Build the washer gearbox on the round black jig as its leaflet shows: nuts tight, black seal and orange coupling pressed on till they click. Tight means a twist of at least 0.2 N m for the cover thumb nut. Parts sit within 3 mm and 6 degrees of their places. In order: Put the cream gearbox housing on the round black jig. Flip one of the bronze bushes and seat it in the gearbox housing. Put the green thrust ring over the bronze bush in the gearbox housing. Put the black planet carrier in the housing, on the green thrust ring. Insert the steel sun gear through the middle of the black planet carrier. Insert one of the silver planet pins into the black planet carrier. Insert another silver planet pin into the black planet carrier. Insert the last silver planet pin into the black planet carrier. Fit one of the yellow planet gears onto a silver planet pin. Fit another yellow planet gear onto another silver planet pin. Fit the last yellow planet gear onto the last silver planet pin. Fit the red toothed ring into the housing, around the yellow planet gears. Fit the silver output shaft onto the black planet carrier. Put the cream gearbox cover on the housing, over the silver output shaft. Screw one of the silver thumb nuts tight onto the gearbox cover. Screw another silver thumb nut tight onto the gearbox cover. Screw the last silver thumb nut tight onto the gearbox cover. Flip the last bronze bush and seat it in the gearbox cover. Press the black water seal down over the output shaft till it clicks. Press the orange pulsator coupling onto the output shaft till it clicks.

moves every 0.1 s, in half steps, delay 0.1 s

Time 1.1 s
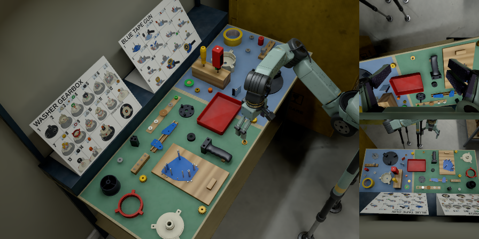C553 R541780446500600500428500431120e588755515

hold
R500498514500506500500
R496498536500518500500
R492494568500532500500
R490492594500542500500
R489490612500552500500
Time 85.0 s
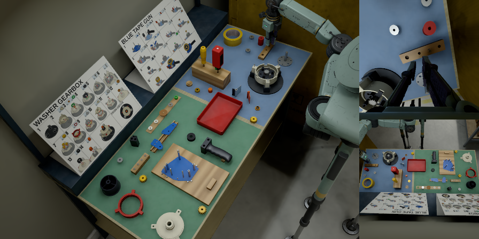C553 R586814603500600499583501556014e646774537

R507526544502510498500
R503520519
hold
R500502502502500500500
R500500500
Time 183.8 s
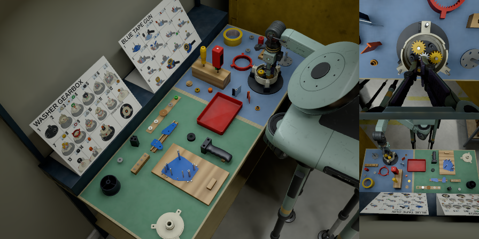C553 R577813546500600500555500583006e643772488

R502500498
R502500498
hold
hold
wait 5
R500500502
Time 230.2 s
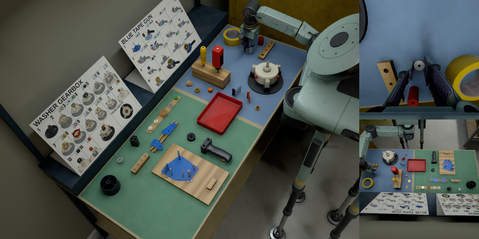C553 R560826605500600500425500566023e631784553

R500438429500430500500
R501442421498422500500
R501450421498420498500e521484481
R502456417498416498500e521466473
R500462419498418500500e520476477
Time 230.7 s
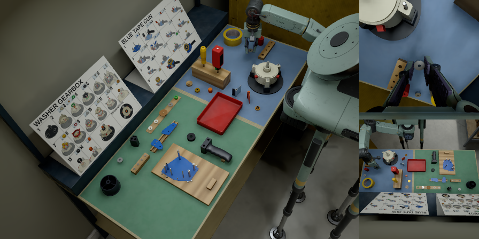C553 R560811586500600501400500508023e638775547

R500464419498420500500
R501468423496424499500e515492486
R502472431496432499500e513480482
R501484447498446500500e510492490
R501502470498470500500e506506499
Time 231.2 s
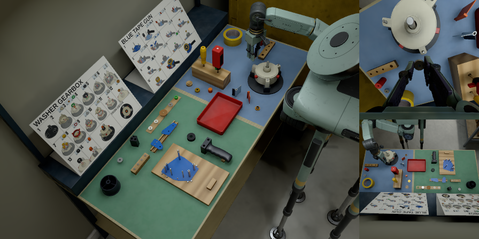C553 R560802565500600501420500440023e643770542

R500512488498486500500
hold
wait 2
R500500500
hold
hold
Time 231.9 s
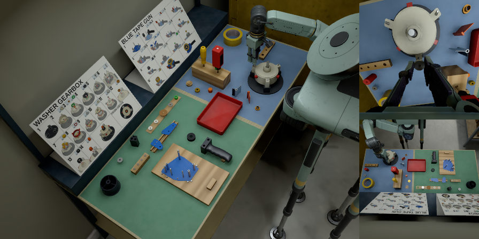C553 R560803561500600500429500429023e643771542

hold
R500502500
R502504498
R503506496
R503506496
R503508496
R504508499
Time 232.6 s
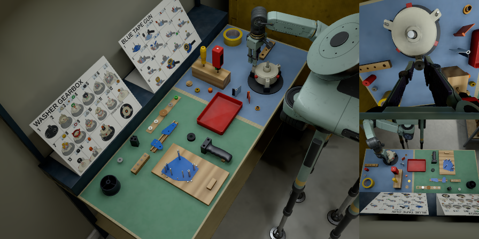C553 R561804561500600500429500429023e644771542

R502508498
R500508498
R500508500
R500508500
R500510500
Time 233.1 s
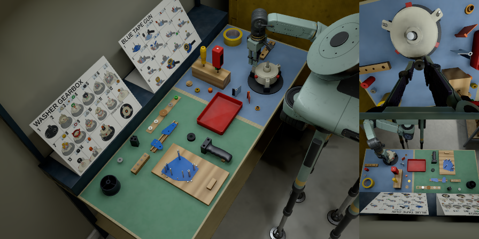C553 R561807561500600500429500429023e645773542

R500510500
R500508500
hold
hold
R500502500500548502500
R500504500500598502500e509454469
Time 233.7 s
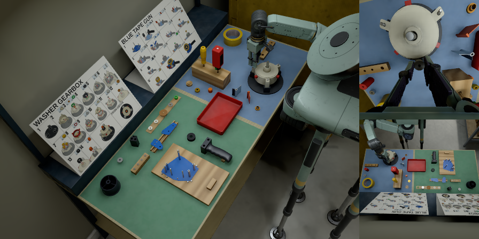C553 R561808561500600500429500429023e645774542

R500504500500618500500e506466479
R500504500500622500500e501492494
R500504500500620500500e500498498
R500504500500622500500e500498498
R500504502500622500500e502504502
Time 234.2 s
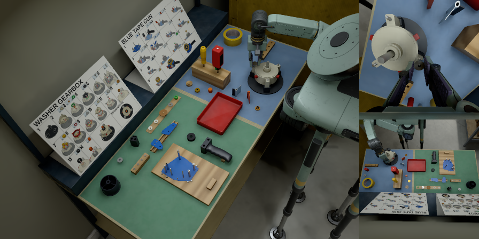C553 R561808560500600500402500522023e646767538

R500504502500620500500e502502500
R500504502500620500500e502498498
R502504502500622500500e502504500
R502504500500622500500e502504500
R502504500500620500500e503498496
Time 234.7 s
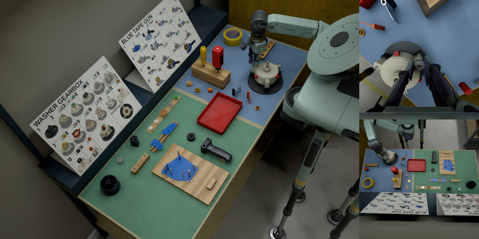C553 R561808560500600500477500597023e646767538

R502504500500622500500e502502498
R502504500500620500500e502506502
R502504500500620500500e502500498
R502504500500620500500e500500500
R502504500500622500500e501510504
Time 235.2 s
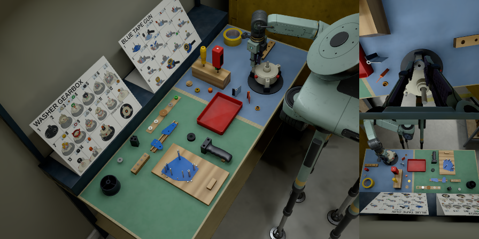C553 R561808561500600500577500564023e646767538

R502504500500622500500e501512506
R502504500500622500500e502502500
R502504498500620502500e502502498
R502504498500618502500e502506500
R500504498498618500500e502500498
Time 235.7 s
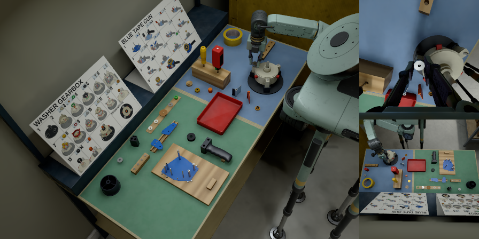C553 R561808561500600501591500458023e646768538

R500504498498620500500e501492494
R500504498500614500500e503496496
R500504498498570500500
R500504498498526500500
hold
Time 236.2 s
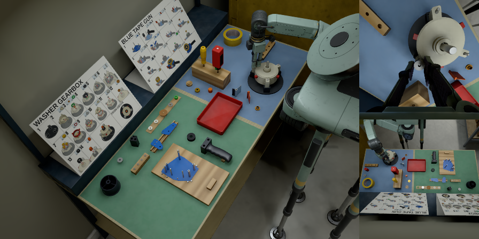C553 R561809561500600501518500402023e646766537

hold
R500500500500500500500
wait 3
R500502500500450500510
R500504498500402500509
R500504498500386500500e494536521
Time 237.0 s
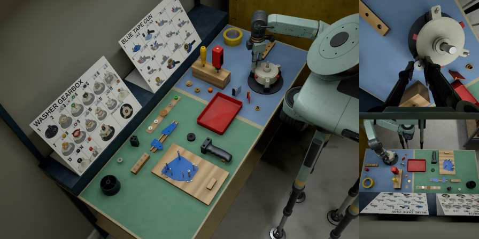C553 R561809561500600501530501405024e646768538

R500500500500382500500e496516510
R500498500500384500500e497504504
R500500500500386500500e500496498
R500502500500382500500e500496498
R500500500500384500500e498502502
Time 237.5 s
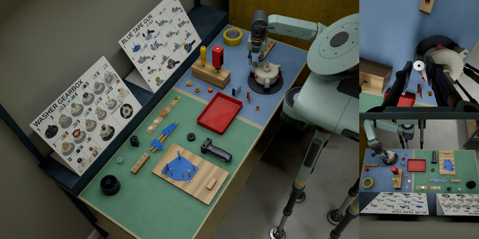C553 R561809561500600500598500481032e646773541

R500500500500384500500e498500502
R500500500502384500500e500504502
R500500500502384500500e498502502
R500500500500384500500e501494496
R500500500500384500500e501492496
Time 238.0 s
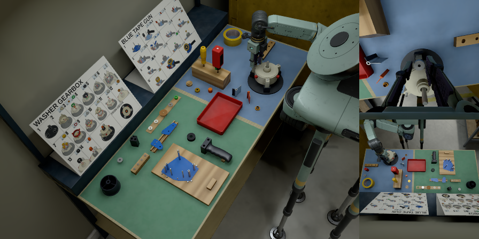C553 R561809560500600501563500578032e646773541

R500500500500384500500e500500500
R500500500500380500500e500500500
R500500500500384500500e500504502
R500500500500384500500e497504504
R500500500500384500500e500496498
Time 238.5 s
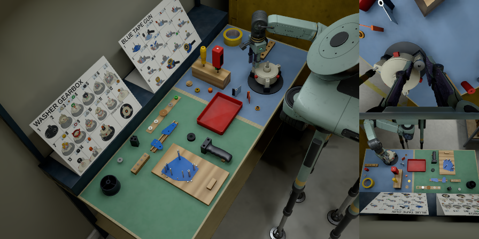C553 R561809560500600500460500592032e646773541

R500500500502384500500e501494496
R500500500502384500500e500502500
R500500500500382500500e500500500
R500500502500382498500e497502504
R500500500500382500500e497504504
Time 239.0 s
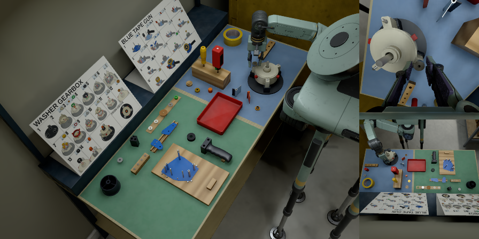C553 R561809560500600500400500508032e646773541

R500500500500382500500e500498498
R500500500500382500500e499510506
R500500500500392500500
R500502500500432500500
R500502500500476500500
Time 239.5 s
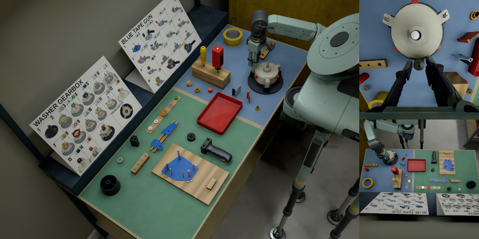C553 R561809561500600500445500416032e645777543

hold
hold
R500500500500548498484e505470485
R500500500500596500500
R500498500500614500500e510440465
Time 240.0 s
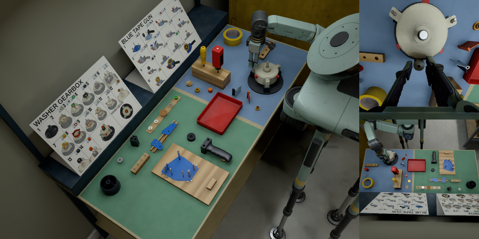C553 R561809561500600500443500418031e645776543

R500500500500618500500e506458475
R500500500500618500500e502478486
R500500500500616500500e502498498
R500500500500618500500e501506504
R500500500500616500490e500500500
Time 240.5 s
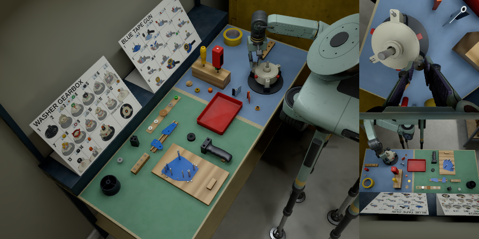C553 R561809561500600500401500511023e646767538

R500500500500618500500e500498498
R500500500500616500500e502506502
R500500500500618500500e502506502
R500500500500616500500e501494496
R500500500500616500500e503496496
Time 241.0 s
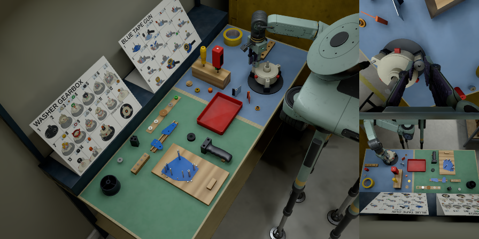C553 R561809560500600500463500593023e646768538

R500500502500616500500e500498498
R500500502500614500500e500498498
R500500500500618500500e504504501
R500500500500618500500e502504502
R500500500500614500500e500496498
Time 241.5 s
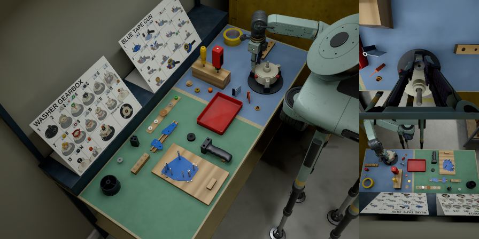C553 R561809561500600500565500576023e646767538

R500500500500618500500e502502500
R500500500500616500500e502506502
R500500500500616500500e500500500
R500500500500616500500e502500498
R500500500500620500500e502504502
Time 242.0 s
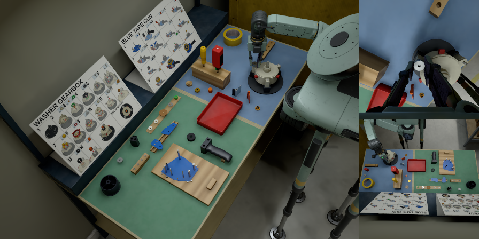C553 R561809561500600500598500480023e646768538

R500500500500616500500e502500498
R500500500500616500500e501492494
R500500498500610500500e501496496
R500500498500568500500
hold
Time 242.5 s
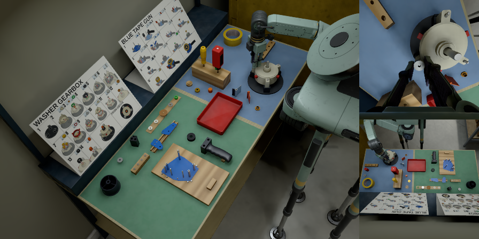C553 R561809561500600500529500404023e646767537

R500500500500504500500
hold
R500500500500492500510
R500500500500452500509
R500500500500408500500
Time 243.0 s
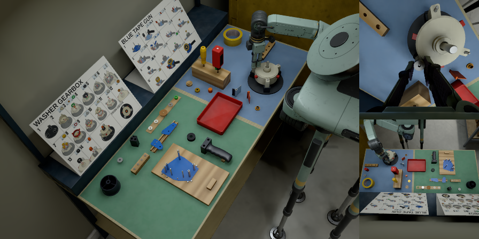C553 R561809561500600500520500402024e646767537

R500502500500386500500e499534520
R500502500500386500500e501508504
R500500500502384500500e499506504
R500500500502384500500e500504502
R500500500500384500500e500498498
